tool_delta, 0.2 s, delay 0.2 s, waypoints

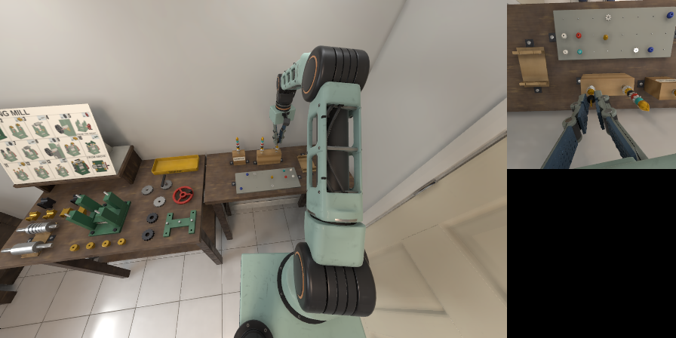R 124 579 644, 0 100 0, -93 0 -36, 14. Base. Camera 734, 0 79 62, 100 0 0

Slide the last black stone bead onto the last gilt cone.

R500500522500499500510 B500500500
